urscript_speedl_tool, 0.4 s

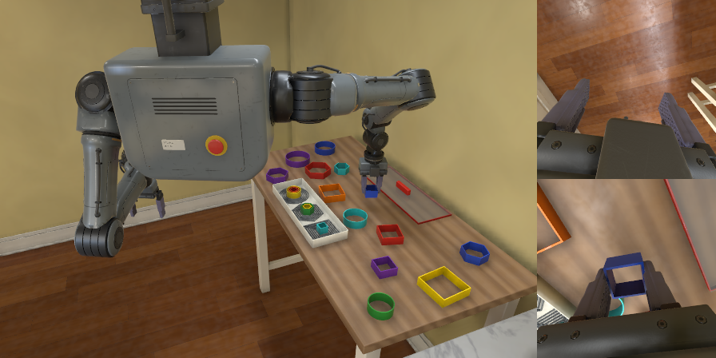R 343 808 1272, 1 100 0, 100 -1 -6, 43. L -454 781 1136, 0 100 0, 99 0 -13, 94. Base. Camera 1753, -2 51 86, 100 5 0

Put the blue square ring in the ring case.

speedl(in_tool([-0.136, -0.164, -0.014, 0.00, 0.01, -0.38]), a=5) # right
rq_move(146) # right
speedl(in_tool([0.000, 0.000, 0.000, 0.00, 0.00, 0.00]), a=5) # left
rq_move(0) # left
set_base([0.000, 0.000, 0.000])
